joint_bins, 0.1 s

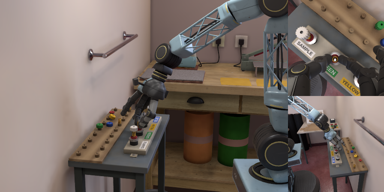R joints 5 -2 -27 126 31 45 11, 536 -177 68, 40 20 -90, 45 -89 0, 12, tips 0 -21 175, 30 95 176, 0 14 178, -30 98 175. Torso joints 273. Camera 495 1294 607, 2 -96 -28, -100 -2 0

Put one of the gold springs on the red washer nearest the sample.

128 128 128 127 128 130 126 22 128 127 128 128 128 128 128 129 128 128 128 128 128
